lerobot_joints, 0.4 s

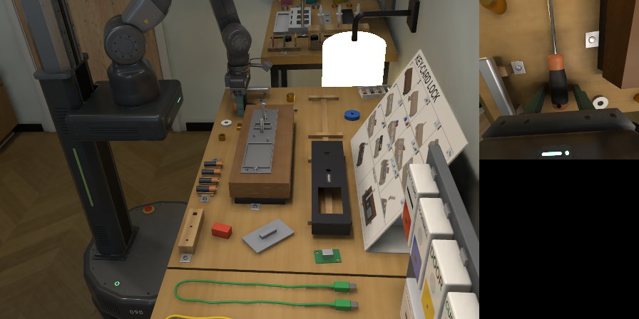R joints -21 46 120 0 14 23, 376 51 15, 0 0 -100, -4 -100 0, 56. Torso joints 486. Camera 584 -1263 721, -14 81 -56, 99 12 -8
{"j1.pos": -20.8, "j2.pos": 46.2, "j3.pos": 119.9, "j4.pos": 0.4, "j5.pos": 13.9, "j6.pos": 22.6, "grip.pos": 51, "t1.pos": 486.0}

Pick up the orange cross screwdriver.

{"j1.pos": -20.7, "j2.pos": 46.3, "j3.pos": 119.9, "j4.pos": 0.4, "j5.pos": 13.9, "j6.pos": 22.5, "grip.pos": 47, "t1.pos": 486.0}
